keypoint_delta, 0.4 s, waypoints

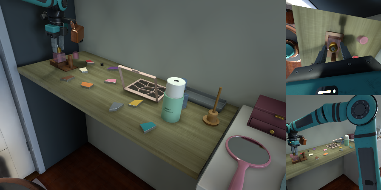R -404 322 967, -10 99 3, 26 0 97, 42. Camera 409, 3 50 86, 100 -7 0

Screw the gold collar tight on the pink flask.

R488500504585501510462501474
